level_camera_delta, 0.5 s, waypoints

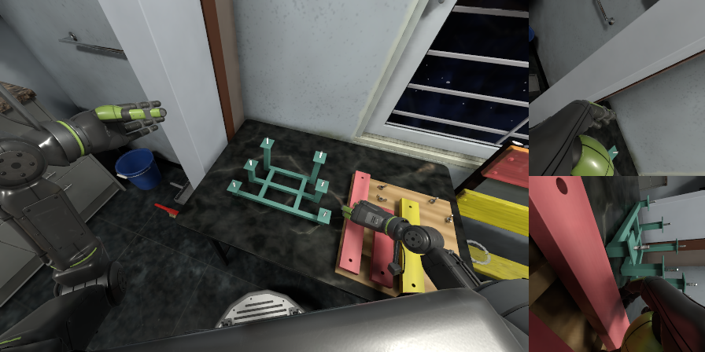R 329 628 319, 25 76 60, -92 -1 40, 66, tips 15 6 124, 24 88 125, 7 87 125, -10 40 66, -21 39 60. L -217 232 353, 87 11 49, 49 -40 -78, 96, tips 15 12 123, 21 -106 124, 4 -106 125, -13 -107 122, -28 -104 102. Base. Head -8 52. Camera 665, 0 79 61, 100 0 0

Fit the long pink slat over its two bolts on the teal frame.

R500500500500500500489t500509500i500498500m500498500r500500499l501500499 B500500500
